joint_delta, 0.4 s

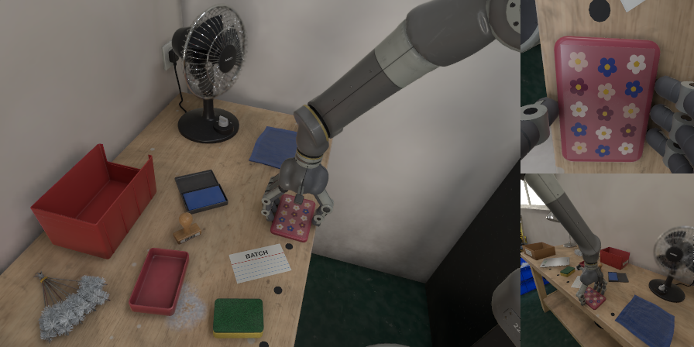R joints 48 41 -12 105 5 39 -49, 352 -457 21, 3 -2 -100, 85 -52 3, 93, tips 0 -61 175, 30 55 178, 0 55 178, -30 55 178. Torso joints 823. Camera 635 71 660, -24 -71 -66, -96 26 8

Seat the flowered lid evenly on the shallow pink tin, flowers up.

R493485495504492514502485t500504500i500499500m500499500r500499500
